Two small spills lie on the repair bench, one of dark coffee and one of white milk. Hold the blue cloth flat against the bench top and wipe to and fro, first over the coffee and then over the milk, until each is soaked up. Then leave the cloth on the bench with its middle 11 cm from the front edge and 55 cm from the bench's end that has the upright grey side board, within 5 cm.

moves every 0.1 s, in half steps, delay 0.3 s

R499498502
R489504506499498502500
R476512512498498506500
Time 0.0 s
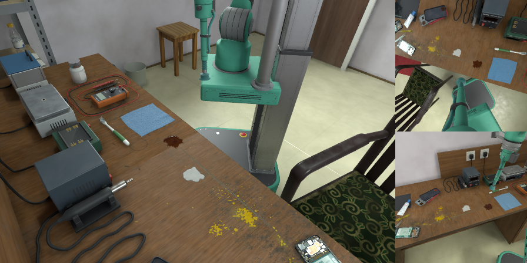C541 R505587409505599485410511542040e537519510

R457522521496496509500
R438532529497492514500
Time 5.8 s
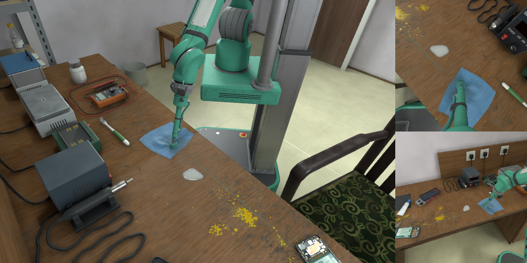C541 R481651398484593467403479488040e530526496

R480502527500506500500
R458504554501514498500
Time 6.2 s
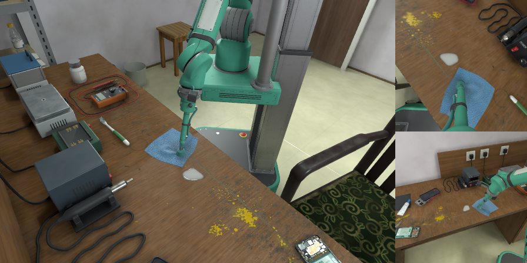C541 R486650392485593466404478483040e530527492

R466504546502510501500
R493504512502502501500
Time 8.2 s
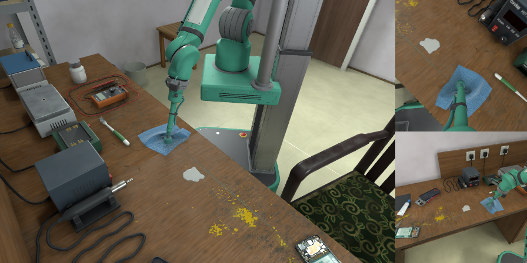C541 R474650406481593469402479496040e529525498

R541502448498486499500
R541502432497484501500
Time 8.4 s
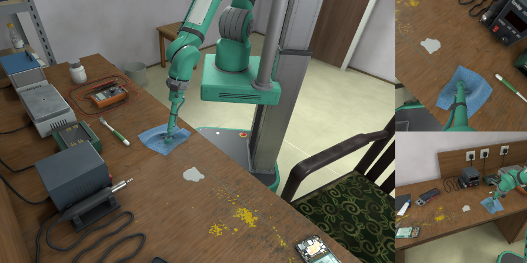C541 R475651405482593469402479495040e529525498

R537502420497486501500
R533502414497486501500
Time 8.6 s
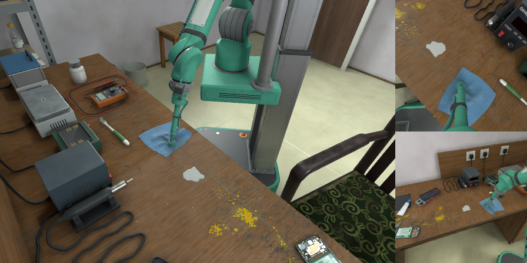C541 R478651402483593468403479492040e529525496

R530502411496488500500
R536502418496488500500
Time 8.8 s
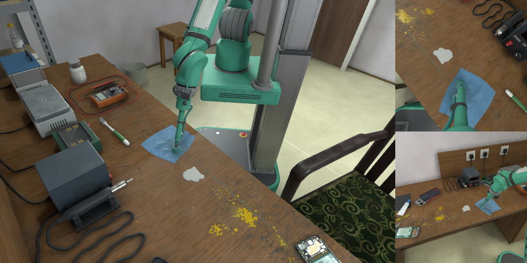C541 R483651393484593466404478485040e529526493

R545500423496486500500
R552500431496486500500
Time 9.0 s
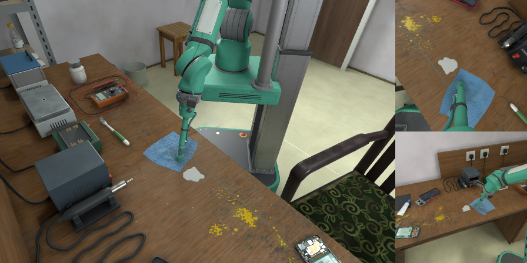C541 R487651383486593466404478480040e528527487

R555500434496486500500
R554502438496488500500
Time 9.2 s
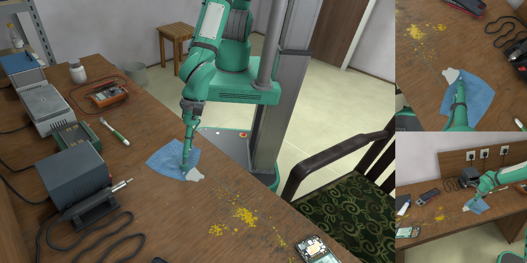C541 R491651375487593464405478476040e527529481

R549502444496488498500
R537502457496492498500
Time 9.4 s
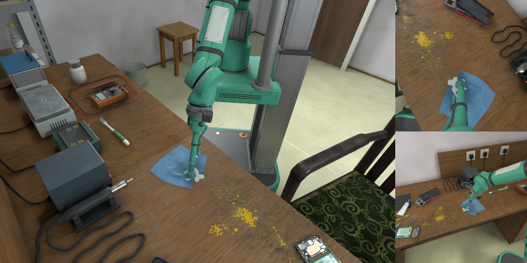C541 R496650367489592463407477472040e528530476

R521502474496496500500
R501500503498500499500
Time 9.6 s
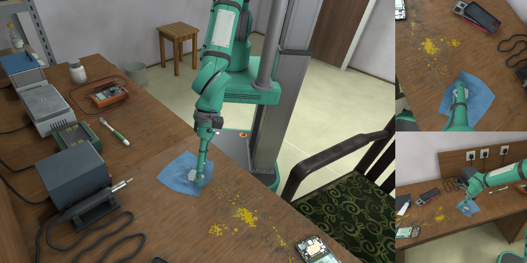C541 R500650362490592462408477469040e529532472

R479500530500504500500
R455504557500510500500
